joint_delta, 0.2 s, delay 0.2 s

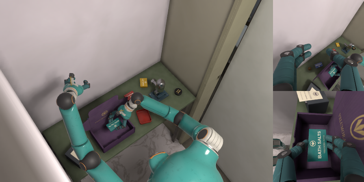R joints 47 27 -15 97 64 -87 47, 525 -65 113, 20 62 -76, 98 -16 13, 41, tips 0 -33 145, 12 24 146, -12 27 146. L joints 101 22 -1 57 53 -92 75, 666 15 504, 50 -63 -59, -78 -63 0, 40, tips 0 29 146, 12 -27 147, -12 -27 147. Torso joints 472. Base. Camera -45 416 1660, 34 -41 -85, -73 -68 3

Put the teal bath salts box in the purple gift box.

R461488484453483555437485t500528491i500479493m500477492 L500500500500500500500501t500500500i500500500m500500500 B500500500
